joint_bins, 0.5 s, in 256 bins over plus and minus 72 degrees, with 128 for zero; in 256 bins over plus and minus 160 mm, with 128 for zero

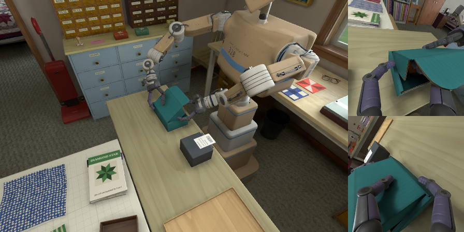R joints 85 17 -121 50 -5 44 -145, 556 -55 77, 11 81 -58, 61 -51 -60, 56, tips 0 -37 146, 0 36 147. L joints 100 12 -146 116 17 -65 -131, 482 64 95, 81 -38 -44, -27 -92 28, 36, tips 0 20 145, 0 -33 146. Torso joints 548. Base. Camera 810 714 781, -30 -65 -70, -91 41 0

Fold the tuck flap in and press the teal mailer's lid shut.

127 128 128 127 128 128 128 112 128 128 129 128 128 128 127 143 129 136 136 144 109 81 128 129 129 128 135 128 128 128 128 128
